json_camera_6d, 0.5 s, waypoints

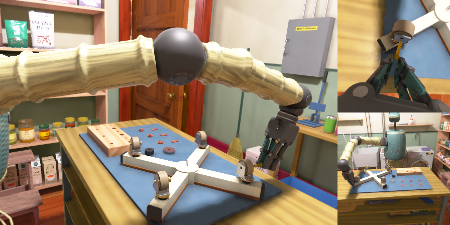R 324 166 817, -36 93 11, -37 -25 90, 14. Base. Camera 449, 5 -97 -25
{"arm": {"position": [0.324, 0.166, 0.817], "rotation": [-0.859, -0.279, -0.430, -0.368, -0.248, 0.896], "gripper": 0.014}, "base": [0.000, 0.000, 0.000]}

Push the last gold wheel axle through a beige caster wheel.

{"arm": {"position": [0.317, 0.166, 0.813], "rotation": [-0.859, -0.279, -0.429, -0.368, -0.248, 0.896], "gripper": 0.000}, "base": [0.000, 0.000, 0.000]}
